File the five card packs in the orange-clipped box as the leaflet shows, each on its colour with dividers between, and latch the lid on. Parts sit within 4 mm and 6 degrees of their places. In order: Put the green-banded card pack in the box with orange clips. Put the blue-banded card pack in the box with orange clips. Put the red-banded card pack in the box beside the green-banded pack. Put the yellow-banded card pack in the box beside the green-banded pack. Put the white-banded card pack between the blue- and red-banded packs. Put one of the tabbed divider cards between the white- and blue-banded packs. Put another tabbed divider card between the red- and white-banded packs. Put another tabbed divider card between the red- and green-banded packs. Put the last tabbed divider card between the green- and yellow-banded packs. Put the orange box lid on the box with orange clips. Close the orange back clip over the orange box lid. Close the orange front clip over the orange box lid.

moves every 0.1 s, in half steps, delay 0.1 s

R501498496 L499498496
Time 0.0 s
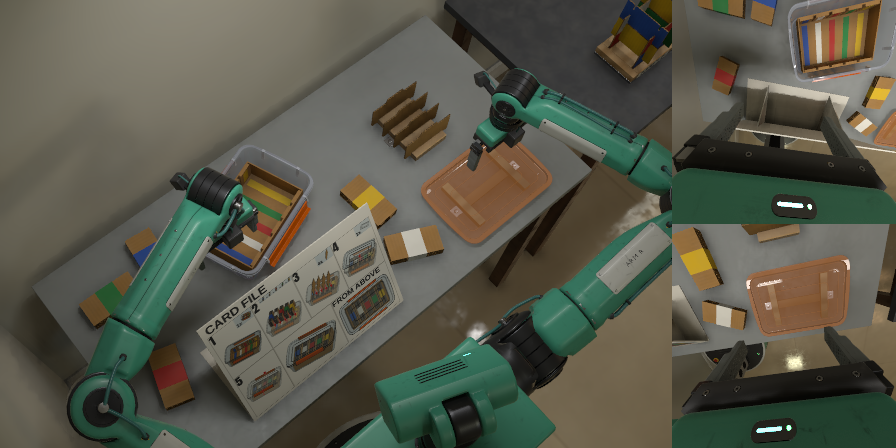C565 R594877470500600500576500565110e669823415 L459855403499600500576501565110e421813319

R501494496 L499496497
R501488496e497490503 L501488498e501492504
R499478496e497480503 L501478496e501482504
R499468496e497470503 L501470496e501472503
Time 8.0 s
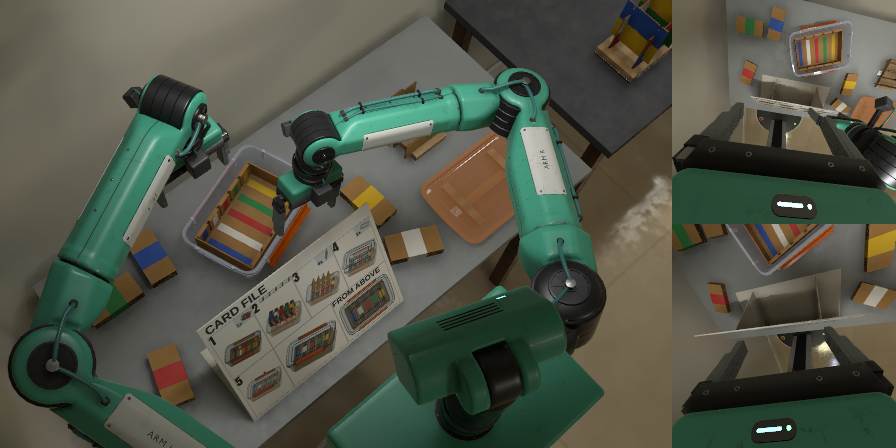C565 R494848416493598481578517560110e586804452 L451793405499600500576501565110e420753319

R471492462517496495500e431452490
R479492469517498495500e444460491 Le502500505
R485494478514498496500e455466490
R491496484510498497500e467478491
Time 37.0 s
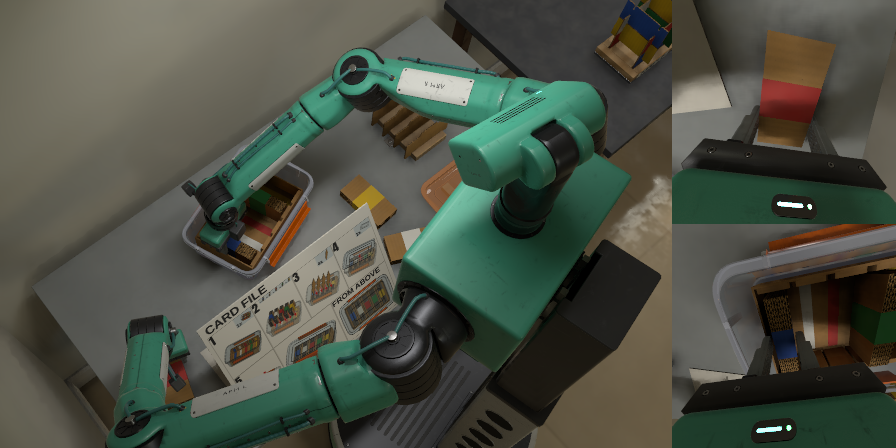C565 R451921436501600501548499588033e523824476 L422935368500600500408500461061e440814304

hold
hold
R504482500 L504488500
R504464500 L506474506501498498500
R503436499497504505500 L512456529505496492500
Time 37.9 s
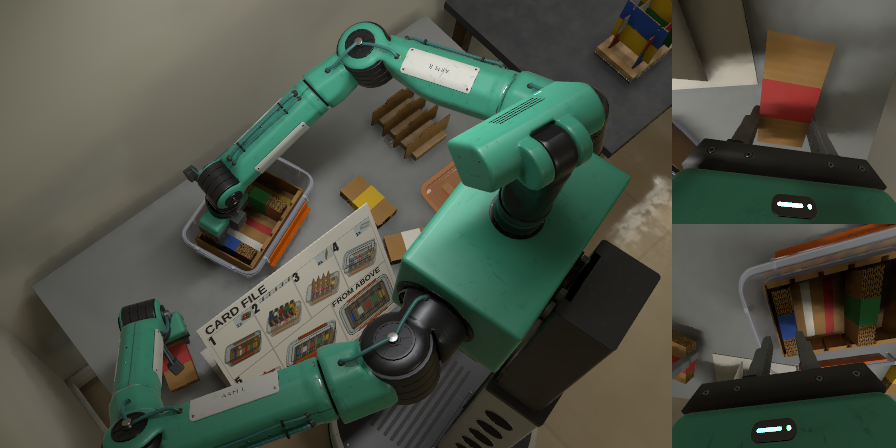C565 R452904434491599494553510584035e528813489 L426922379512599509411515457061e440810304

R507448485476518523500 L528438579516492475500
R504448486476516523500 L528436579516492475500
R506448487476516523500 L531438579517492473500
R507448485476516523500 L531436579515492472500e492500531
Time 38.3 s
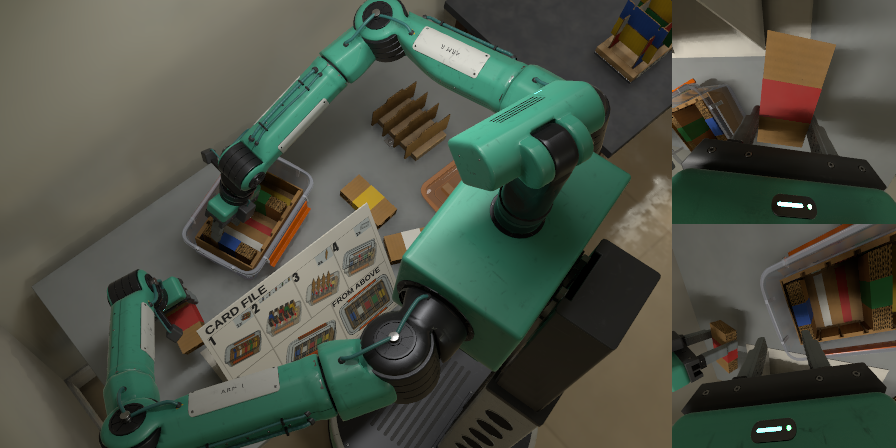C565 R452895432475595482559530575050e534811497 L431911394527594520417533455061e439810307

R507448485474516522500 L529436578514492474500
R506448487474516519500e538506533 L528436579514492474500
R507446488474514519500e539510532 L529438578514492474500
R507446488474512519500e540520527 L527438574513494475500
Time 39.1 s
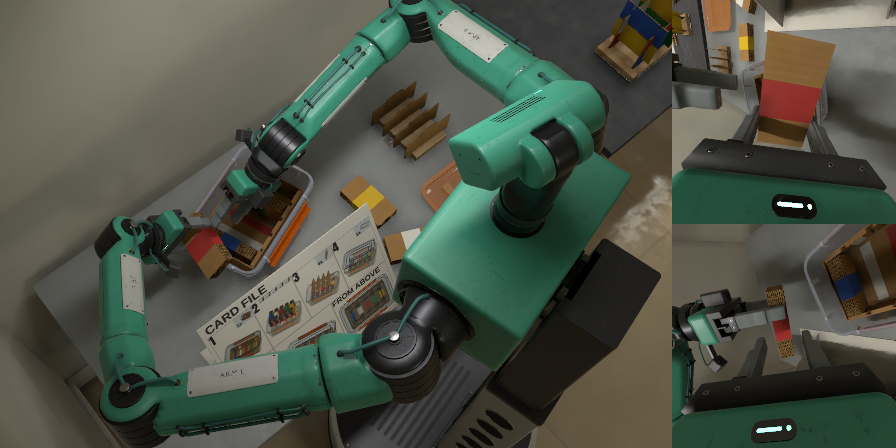C565 R454874426444572459558569543050e551817512 L442886426556572541441569458061e437813320

hold
L503498499
hold
hold
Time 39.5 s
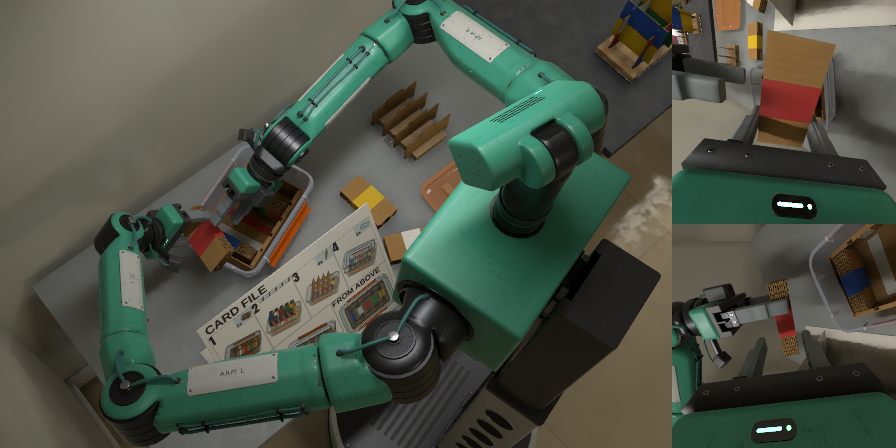C565 R454873426443571458557571542050e551817512 L442885427557571542443571458061e437813320

hold
hold
R504500500
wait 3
R496506500502500501500
R487516499503500502500
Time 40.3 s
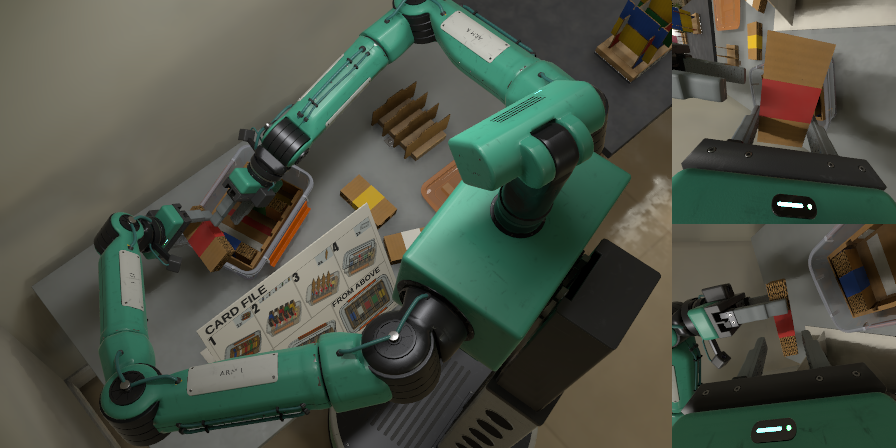C565 R454873426443571458557571542050e551818512 L442885427557571542443570458061e437813320

R476528497503500502500
R470534495503500502500
R474530493
R484520492
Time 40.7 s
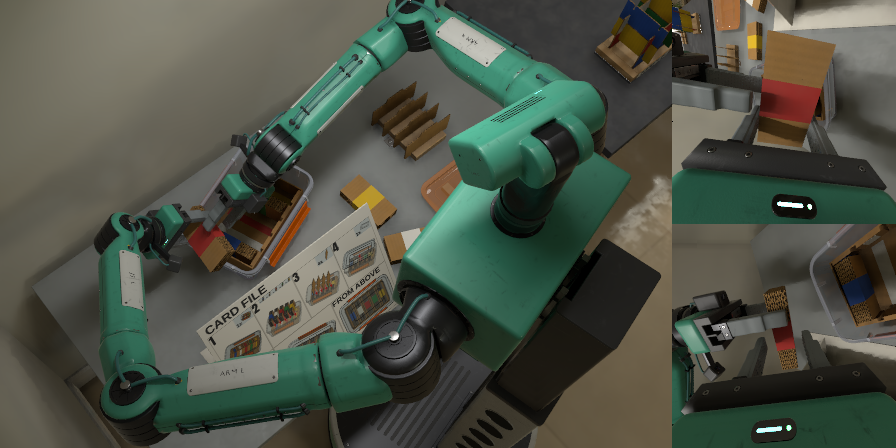C565 R449879425442571459556571544050e548821508 L442885427557571542443570458061e437813320

R495508492
hold
hold
R502498501500500500460
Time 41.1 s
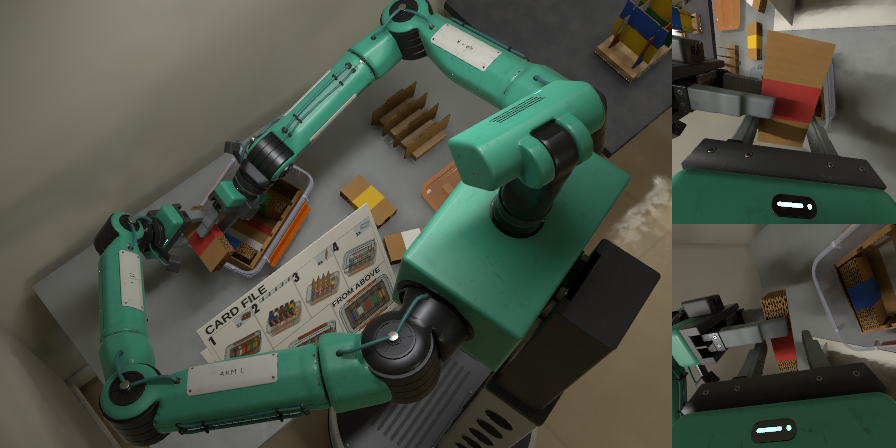C565 R446882424442571460556571544050e546823506 L442885427557571542443570458061e437813320

R502498501500500500460
R503498499500500500460
R504498500500500500473
hold
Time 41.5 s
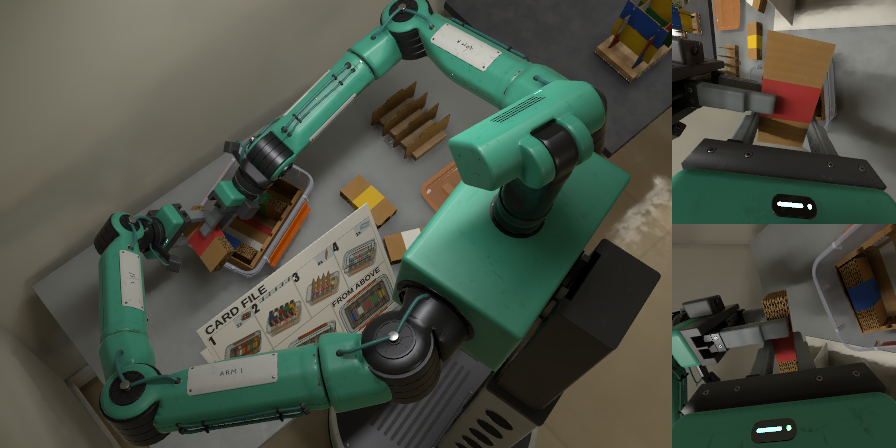C565 R446882424442571459556571544026e546823506 L442885427557571542443570458061e437813320

R504498500
Re496490500
hold
hold
L503498499500500500523
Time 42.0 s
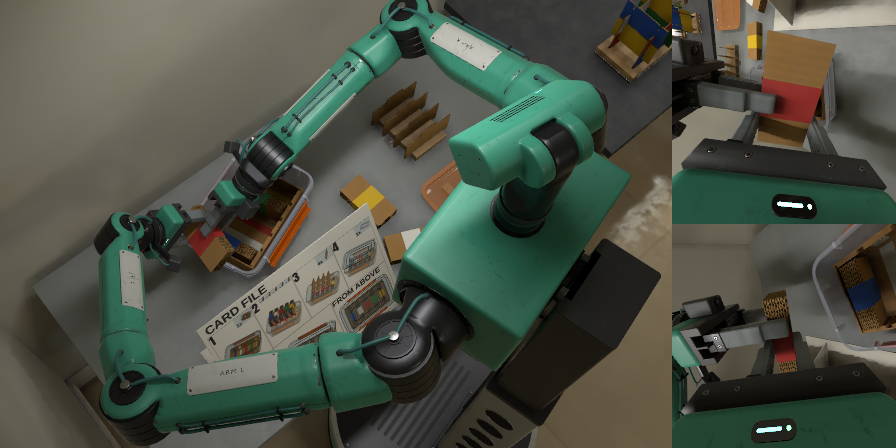C565 R446882424442571459556571544026e546821506 L442885427557571542443570458062e437813320

hold
hold
hold
hold
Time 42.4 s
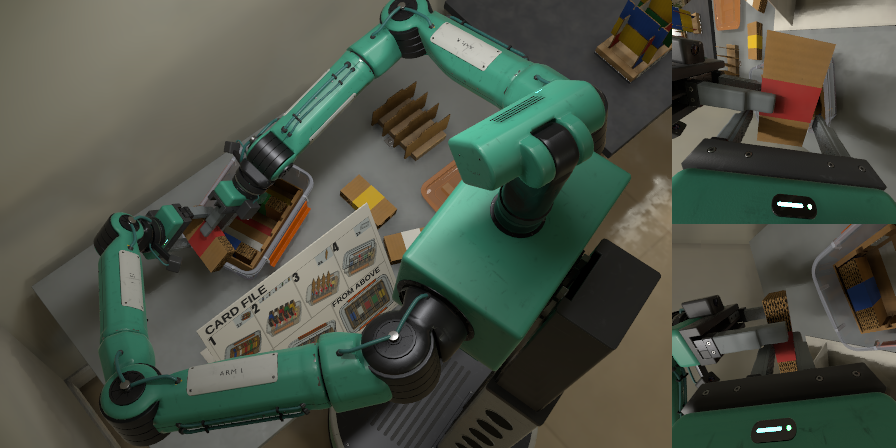C565 R446882424442571460556570544026e546821506 L442885427557571542443571458085e437813320

hold
L503496499
L494486494
L480472487
R506502506504498498500 L453454480
R510508514509496494500 L432444481
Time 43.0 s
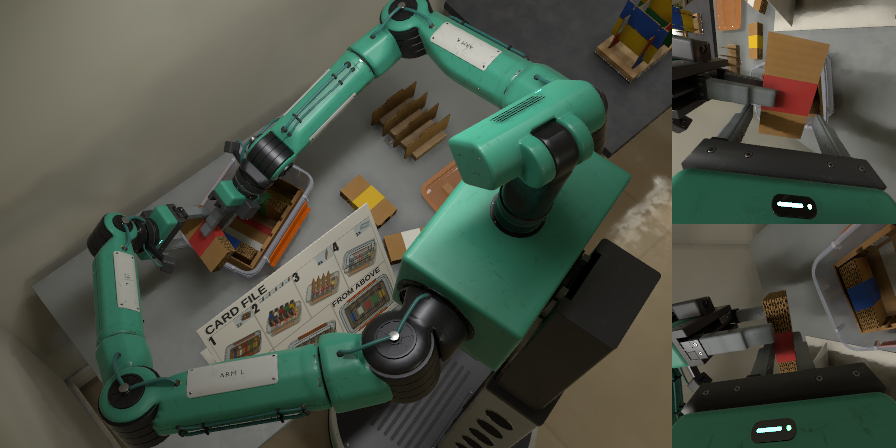C565 R446882424443572460556570545026e546821506 L437880424557571542443570458085e436810318

R516514524516492489500 L414448493
R520520536522488483500 L409460509500500500466
R523526543526486481500 L428472513
R524526544527484479500 L454482509
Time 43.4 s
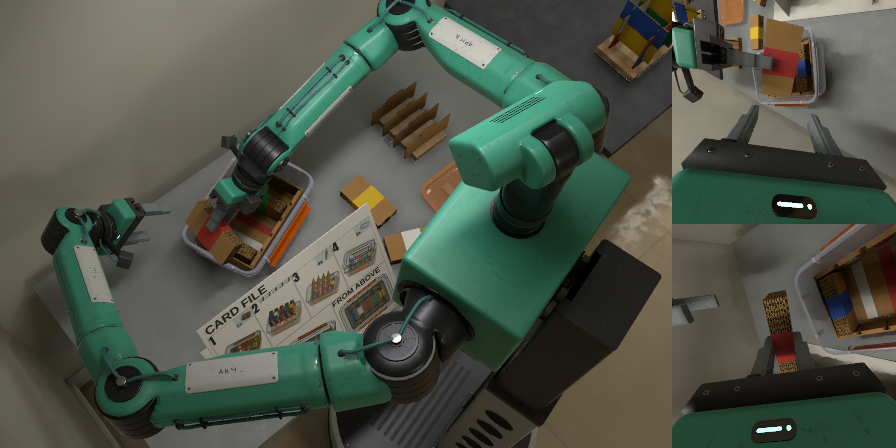C565 R450887432454583468559556558026e543814506 L419871424557571542443571458051e435808324

R527524543526484478500 L479488503
R527522543526484478500e480470490
R527522543526484478500
R526524545524484477500
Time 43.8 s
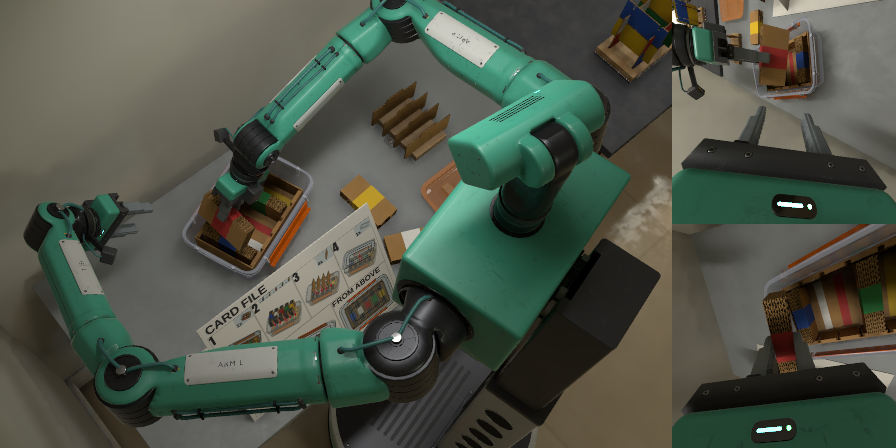C565 R455892441471594480558534574026e539807505 L415870424557571542443571458051e435808325

R525524547522484476500
R525522547522484476500
R524520544519482477500
R524518541519484477500
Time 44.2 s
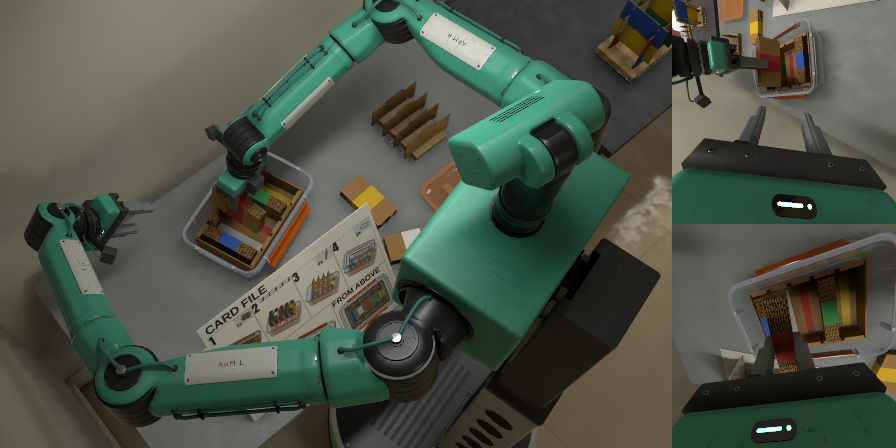C565 R459896450488599491554514583026e537806503 L415870424557571542443571458051e435808326

R519514531515488484500e481496481
R513508517509492489500
R508502510
hold
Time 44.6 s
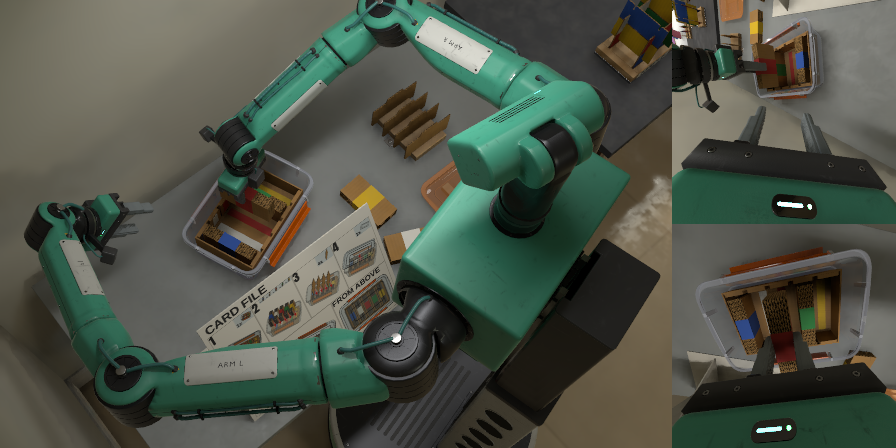C565 R462899455500600500548500588026e534805500 L415870424557571542443571458051e435808325

R503498502500500500500
L504498500
hold
hold
hold
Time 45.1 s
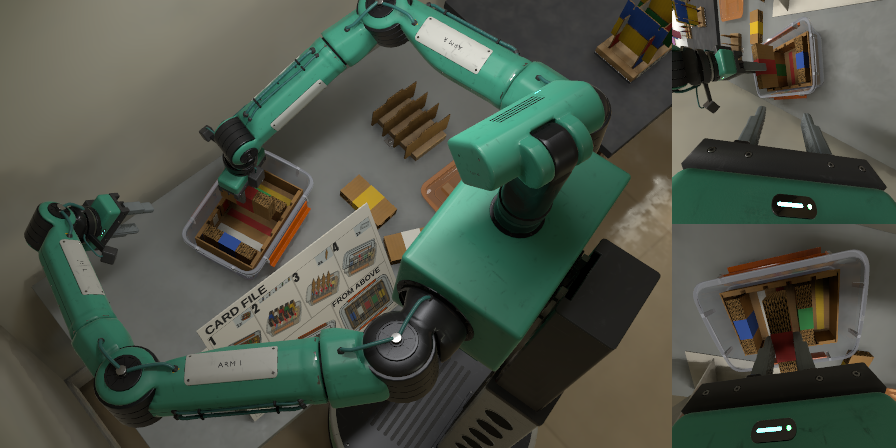C565 R462899456500600500548500588026e534805499 L416870424557571542443571458051e435808325

L504500500
hold
hold
hold
R504510498
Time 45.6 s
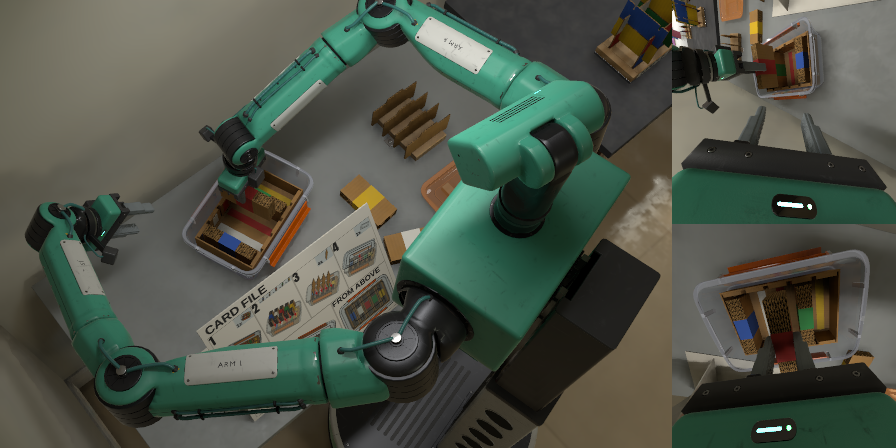C565 R462899456500600500548500588026e534805499 L416870424557571542443571458051e435808325

R505526496503500499500
R505546496
R504558498
R504564500e492540479
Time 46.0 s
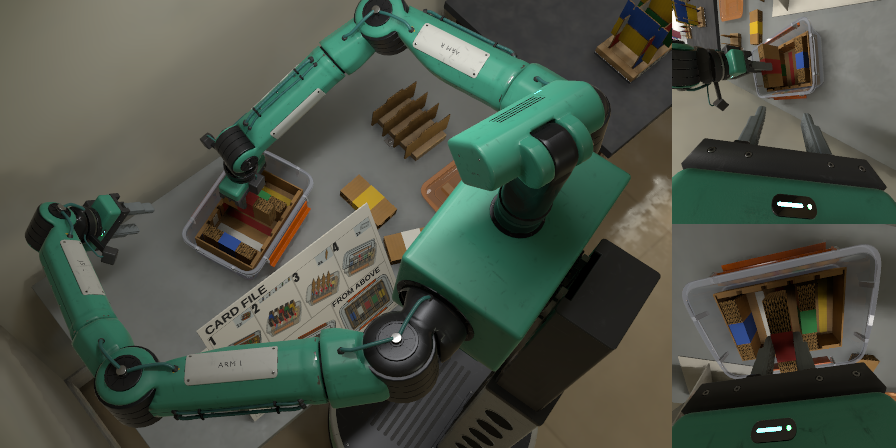C565 R462906455501600501548499588026e533809498 L416870424557571542443571458051e435808325

R503562499
R504552498
R504538500502502501500
R503526502 L503496499
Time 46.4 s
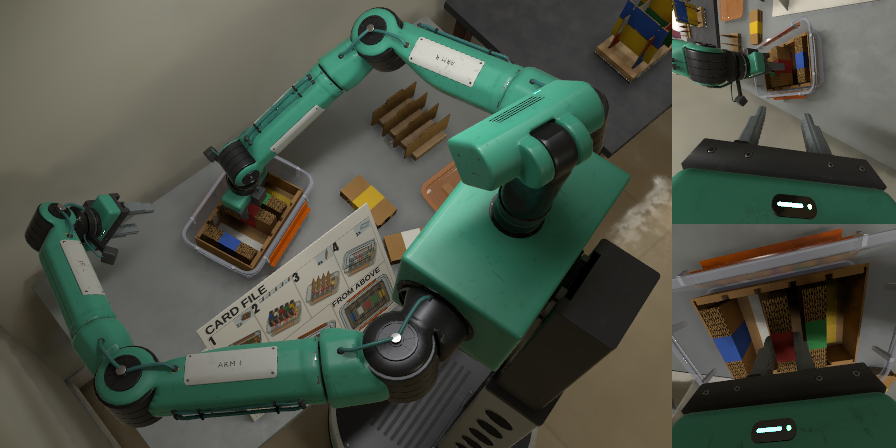C565 R462919455501600501548499588026e532817494 L416870424557571542443571458051e435808326

R503518499500500500510
R503508499500500500507
hold
hold
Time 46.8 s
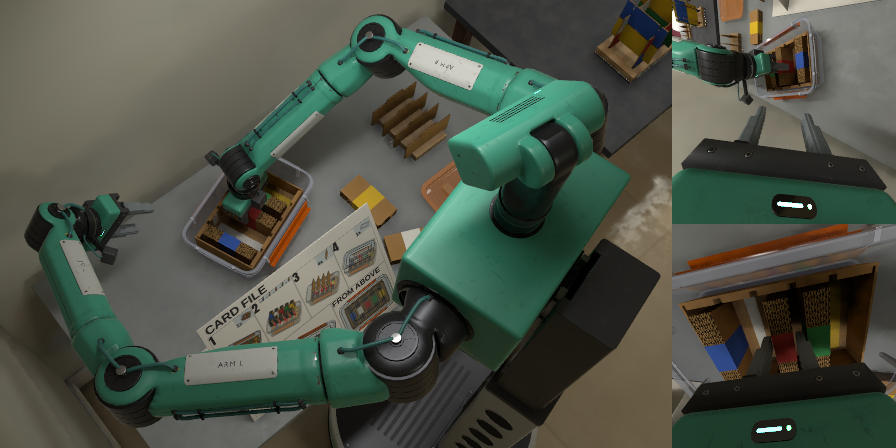C565 R462923455501600502549498587033e532820492 L415870424557571542443571458051e435808326

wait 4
R502496501
hold
hold
R503498499
hold
R503496499
R503484499
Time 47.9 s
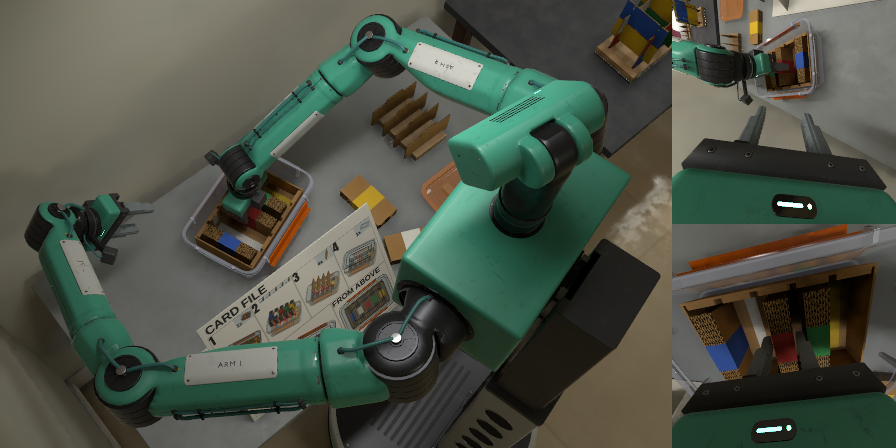C565 R462922455501600502548498587033e532820492 L416870424557571542443571458051e435808326

R504466500
R516440505e506458525
R533422507500504500500
R560428514500510500500
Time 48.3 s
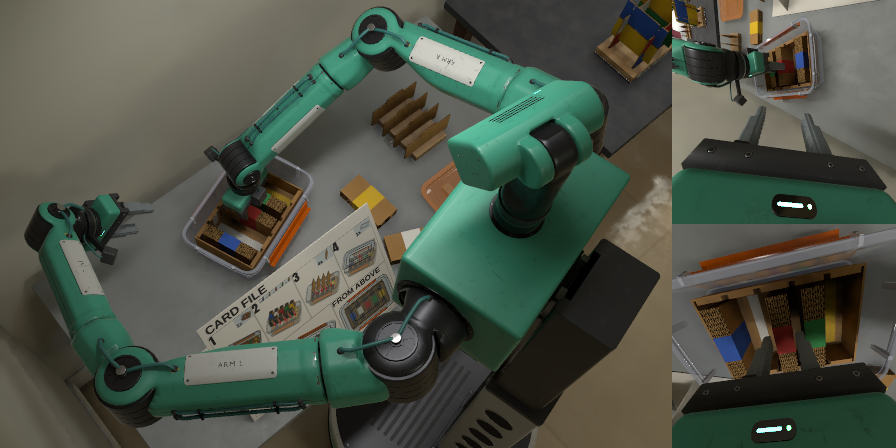C565 R463916455500600502549498587033e533815495 L415870424557571542443571458051e435808326

R584446517498512499500
R597462526498512499500e561462565
R601472531500512500500e562468558
R603480532500512500500e570472558
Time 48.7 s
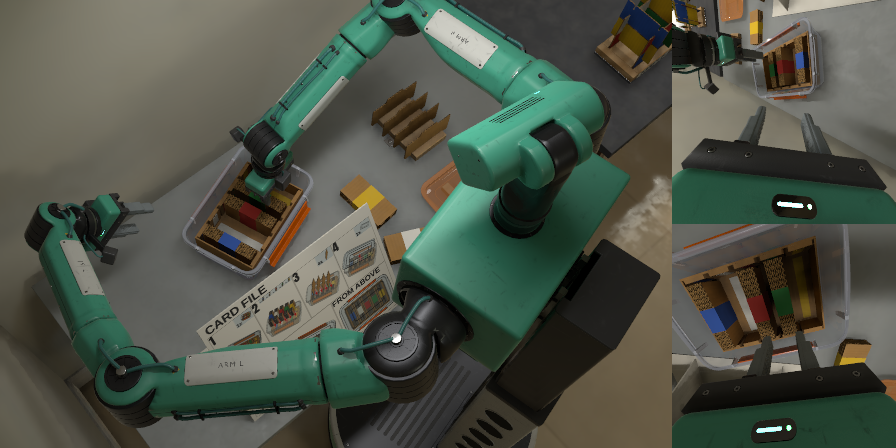C565 R481903460500600501556499583033e546802511 L416870424557571542443571458051e435808326

R603486535498512499540e573484553
R602498534498512499540e575488550
R602510534500512500539
R594532527500512500500
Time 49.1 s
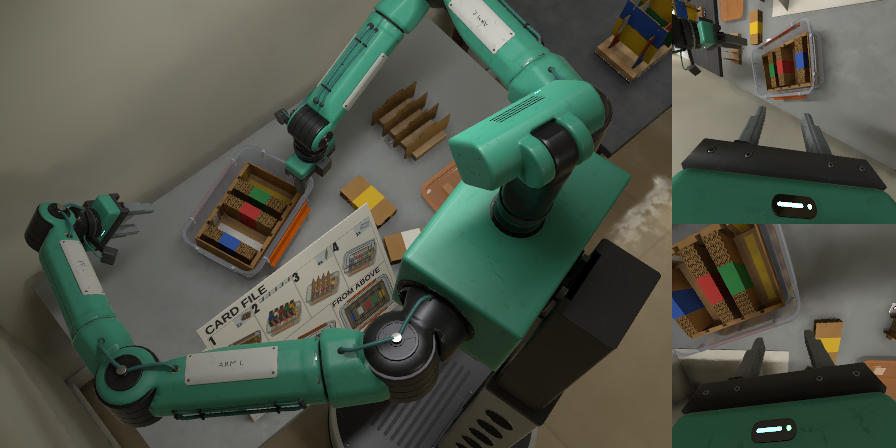C565 R502902467499600501563500578075e562799522 L416870424557571542443571458051e435808325

R587550520498512499500
R577564513498510499500
R565566510500508500500e533538507
R548554507500506500500e522532502
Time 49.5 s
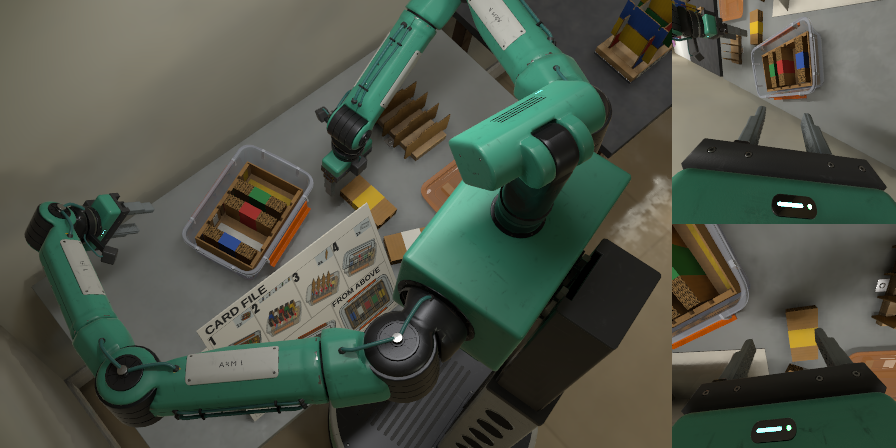C565 R519913471500600500569500572085e573807526 L416870424557571542443571458051e435808326

R531534503500504500500e523534501
R518516502
R506504502500502500500
hold
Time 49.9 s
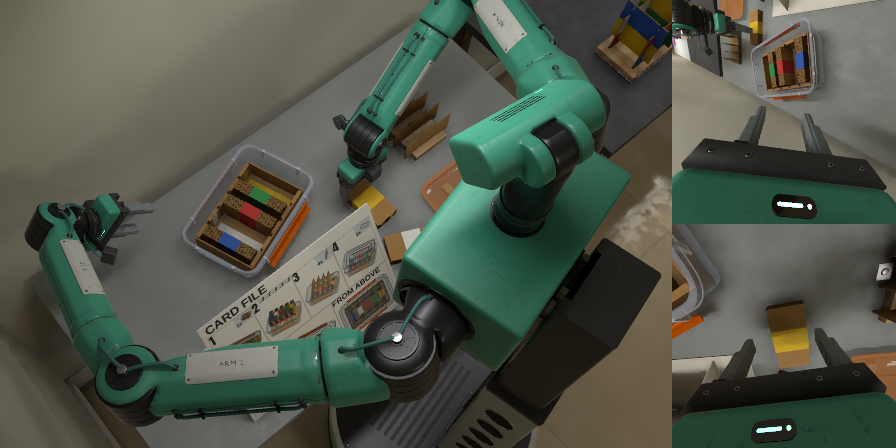C565 R525920471500600500571500571085e577811527 L416870424557571542443571458051e435808326

R501498498
hold
hold
hold
R501498498
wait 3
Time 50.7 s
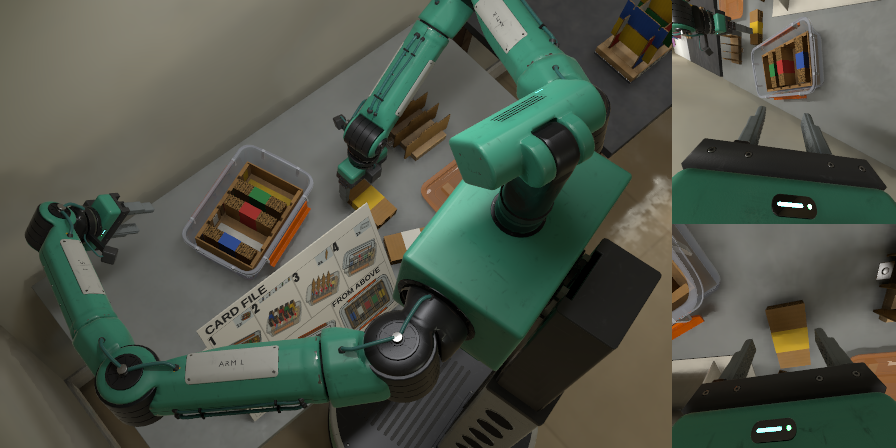C565 R525920471500600500571500570085e577811527 L416870424557571542443571458051e435808326

R503510502
R503522507
R504536509
R502544511500498500500
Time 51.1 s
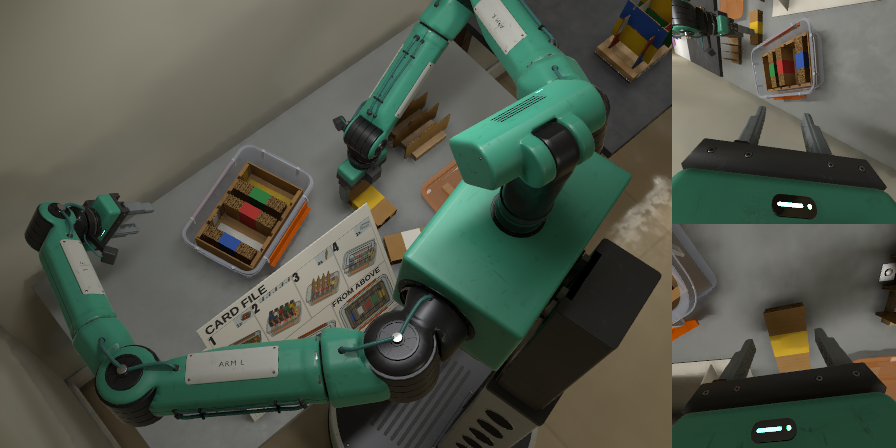C565 R525923472500600500571500570085e577813526 L416870424557571542443571458051e435808326

R502548508
R501546503
R503536499 L503498499
R503524499
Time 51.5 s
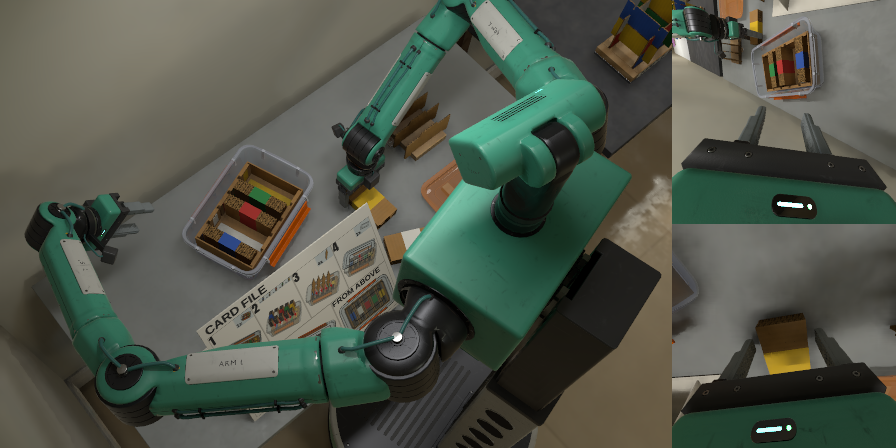C565 R525933474500600500571500571085e576819524 L416870425557571542443571458051e435808326

R503512499
hold
hold
R500498500500500500460
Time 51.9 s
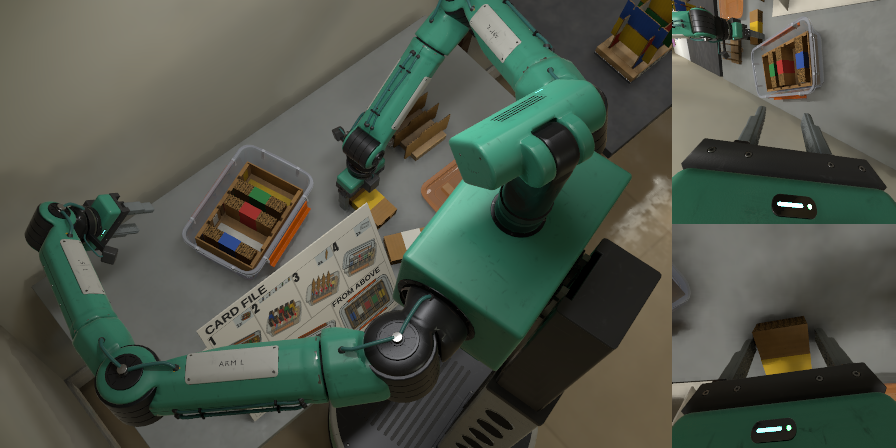C565 R525935474500600500571500571085e576821523 L416870425557571542443571458051e435808326

R500498500500500500460
R501498498500500500460
R503498499500500500490
R503498499500500500490
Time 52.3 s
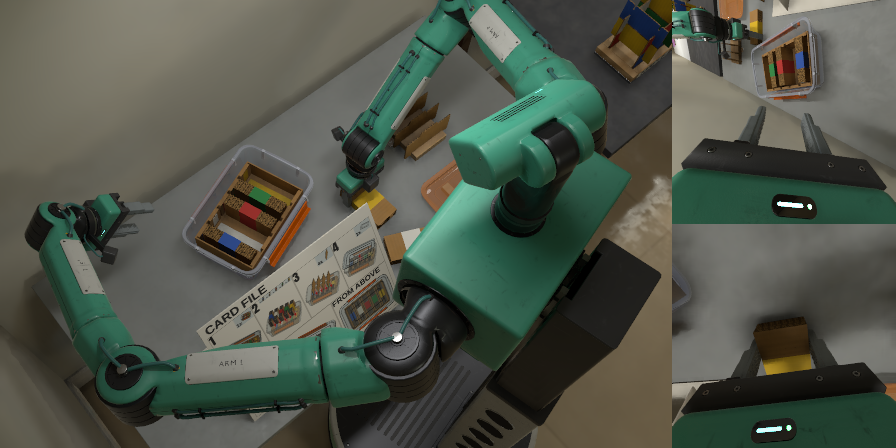C565 R525935474500600500571500571061e576821523 L416870425557571542443571458051e435808326

R503500499500500500490
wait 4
R502484501 L508498503503504502500
R497468501498500503500 L516498505508510505500
R486450500489498510500 L527498510514516511500
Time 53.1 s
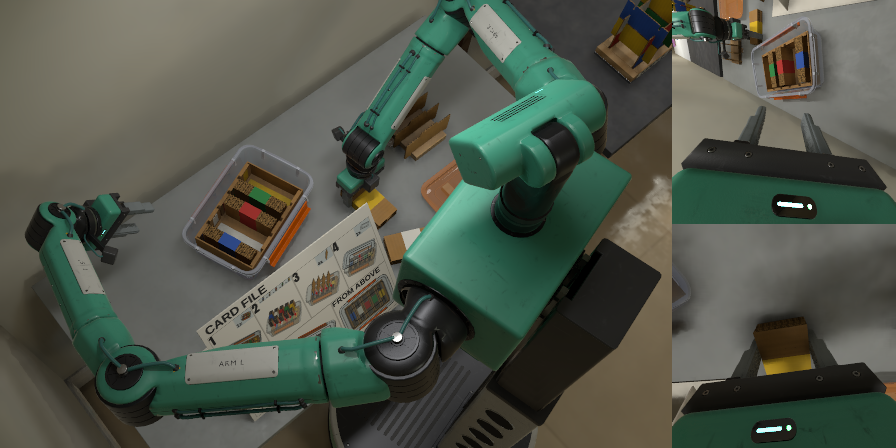C565 R525935474500600500571500571061e576821524 L416870425557571542442571459051e435808326

R476440501481496514500 L535498512518520516500
R467432503477494518500 L540498516522524518500
R463430503474494522500 L541500517523524517500
R461428501472494522500 L540500516523524517500
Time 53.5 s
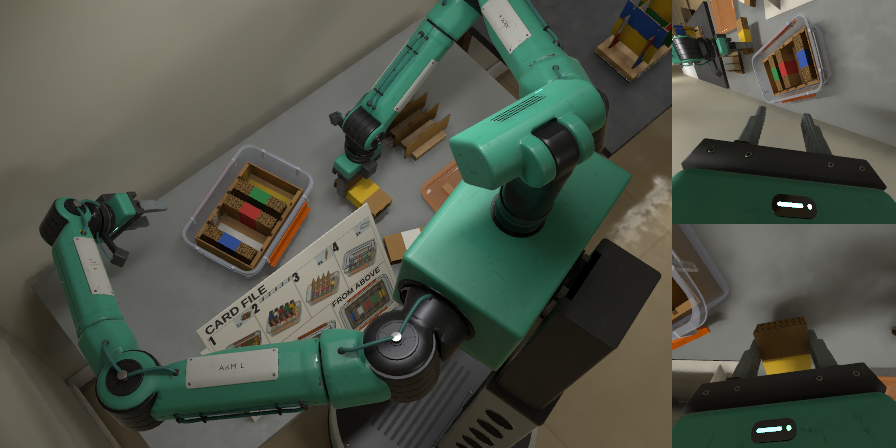C565 R520923474491599488568515572061e583814528 L422870428556571543430568477051e435809324

R461428502472494522500 L540498516523524517500
R461428502473494523500e536476511 L540498516523526519500
R464428501473494523500e534480510 L541500517523526519500e501504503
R463426503473494523500 L540500516522524518500
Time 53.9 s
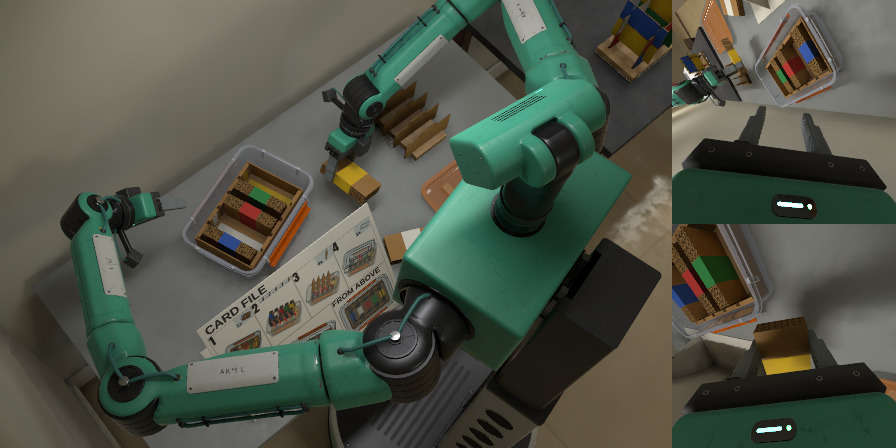C565 R511908474476592468560540569061e593808531 L430871431554571544420560502051e436811322

R463426503475494524500 L541498517522526518500
R466430502476496523500 L541498517522526518500
R470434502477496521500 L541498517522524518500
R476448501482496517500 L540498516522524518500
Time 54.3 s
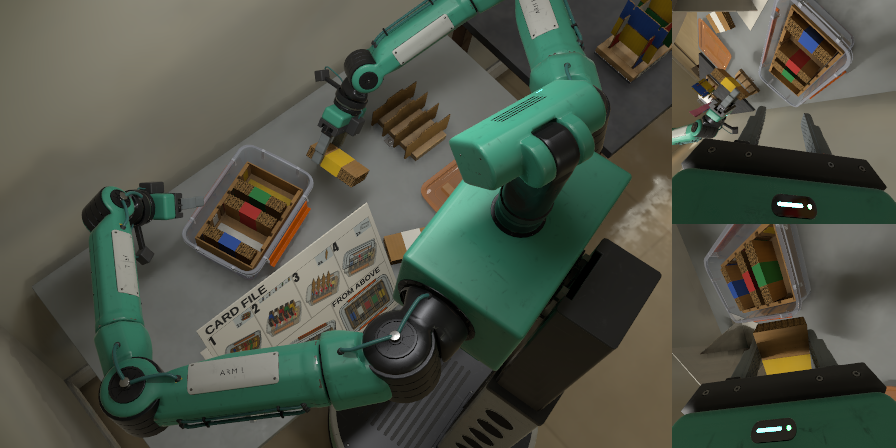C565 R503893475463579451549561562061e601808532 L439871435553572546415546526051e436812322

R486466500488498511500 L540500516522526518500
R493484500 L540500516522526518500
R498496499499500502500 L541500514522526518500
L538498515522524521500
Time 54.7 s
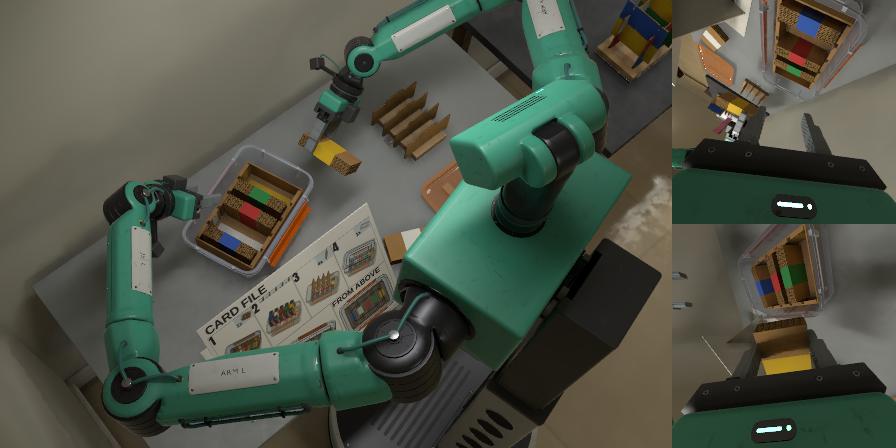C565 R499885475458571443542571557061e605810532 L447871439552571547417528548051e437815323

R502498497 L540498516522524521500
L540498516520524520500
L541500514519526519500
L540500516520526520500
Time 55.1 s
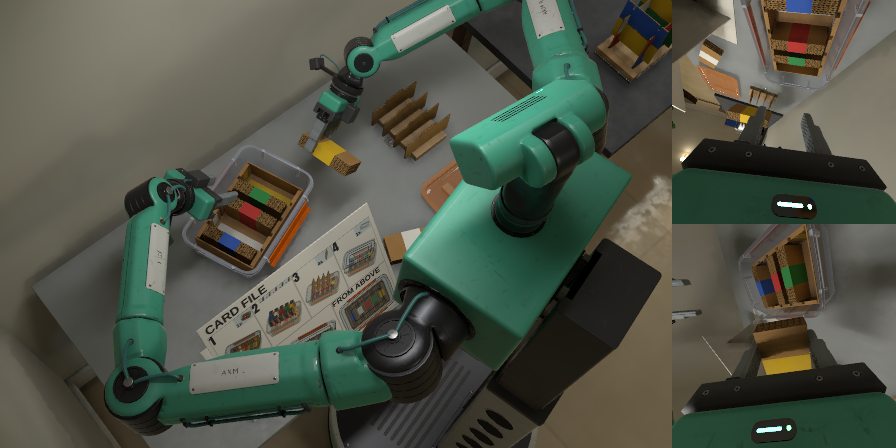C565 R499885475458571443542571557061e605811532 L456871443549572549426505567051e437817324

L540500516520526520500
L540498516520524520500
L540498516520524520500e501504517
L541500514520526520500
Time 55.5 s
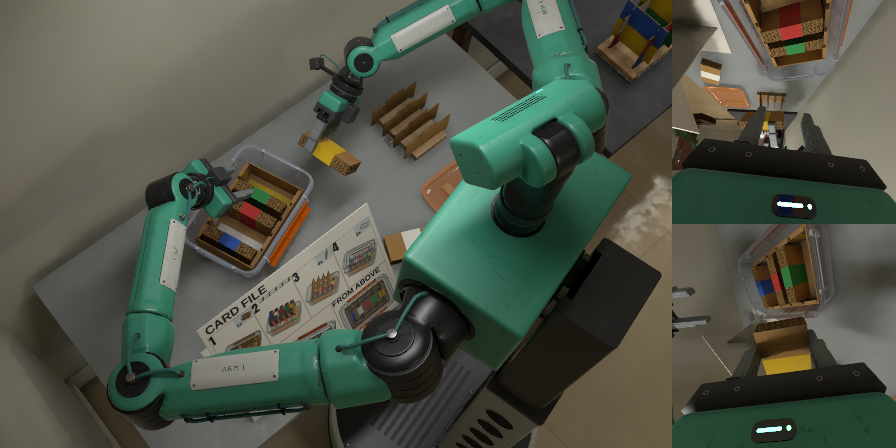C565 R499885475458571443542571557061e605811532 L463872446548572550439486578051e437819326

L540500516520526520500
L541500514520526520500
L540498516519524522500
L540500516519524522500
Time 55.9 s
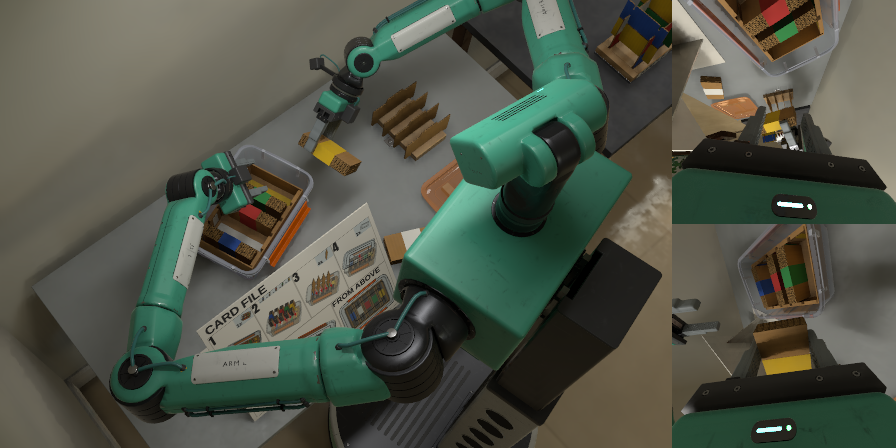C565 R499885475458571443542571557061e605810532 L472872450547571552461464585051e438820330

L540498516519524522500
L541500514519526522500
L541498514519526522500
L540500516519526522500
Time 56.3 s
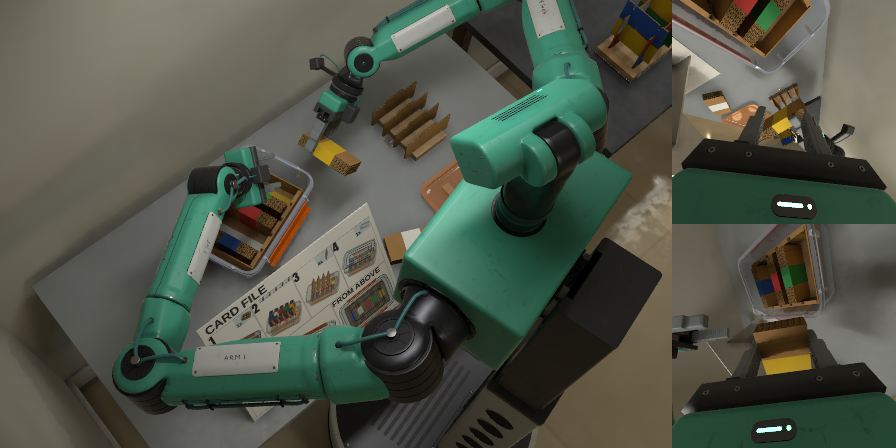C565 R499885475458571443542571557061e605810532 L480872454546571553481449584051e438821333

L540498516519524522500
L540498516519524522500
L538500515518524521500
L541500514518526521500e502502530
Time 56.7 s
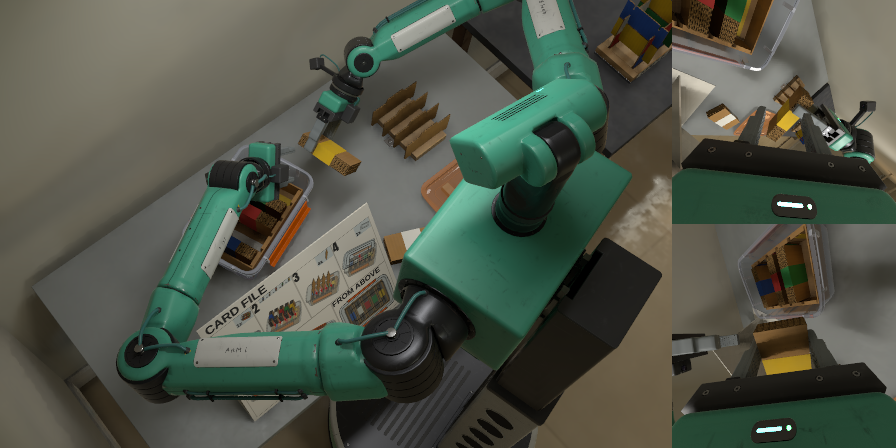C565 R499885475458571443542571557061e605810532 L489872458544571555509436576051e439823339

L541498514519526522500e501496532
L538498515518524523500e502498530
L536500514517522522500
L530498509514518516500
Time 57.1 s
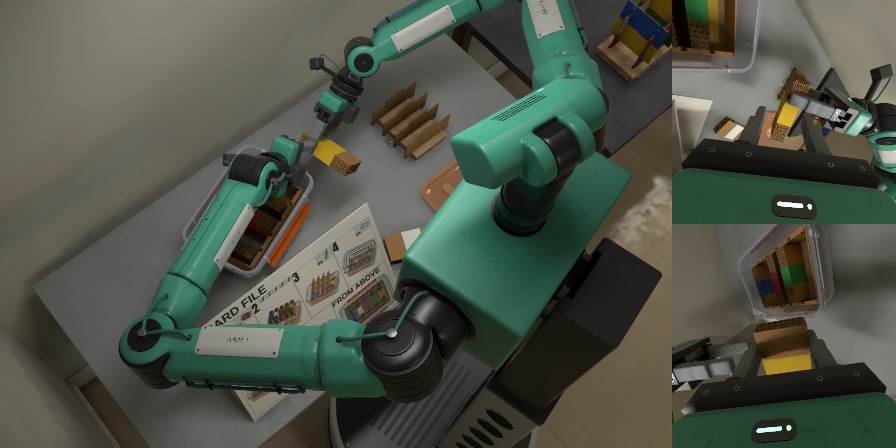C565 R499885475458571443542571557061e605810532 L497873462542571556533430563051e439823345

L520498506508512510500
hold
L502500497502502501500
hold
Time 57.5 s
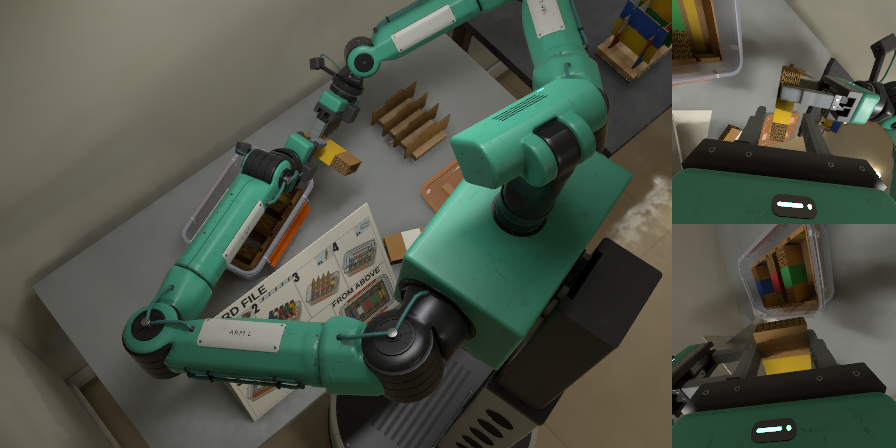C565 R499885475458571443542571557061e605810532 L500873463542571557542429557051e440823347

L502498497
hold
hold
L499498497
R500498496 L499498494
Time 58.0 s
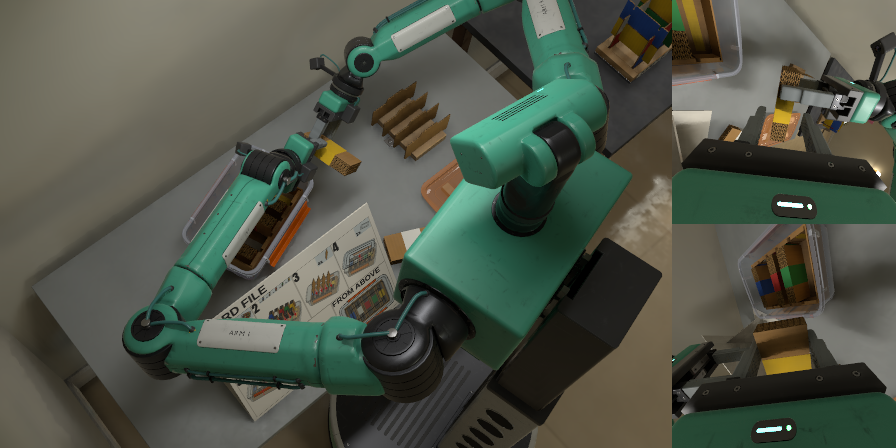C565 R499885475458571443542571557061e605810532 L500873463542571557542429557051e440823347

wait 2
L501498498
hold
L504502500
L509506501
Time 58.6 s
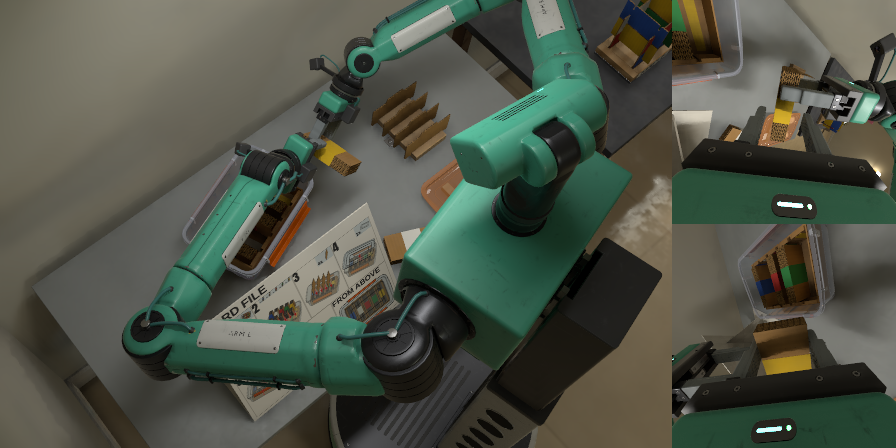C565 R499885475458571443542571557061e605810532 L500873463542571557542429557051e440823347

L515514507499500502500
L522522514501502503500
L524524515
L516518512
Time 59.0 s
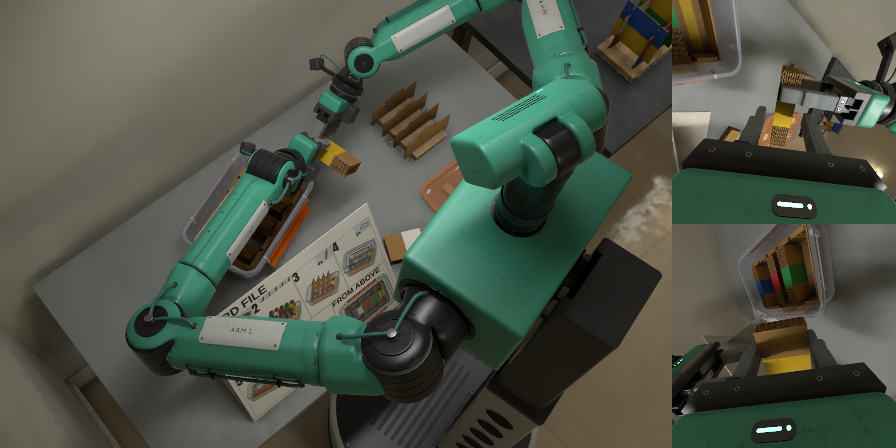C565 R499885475458571443542571557061e605810532 L503877465542571556543430556051e441826351

L507510507
hold
hold
L502498497500500500460
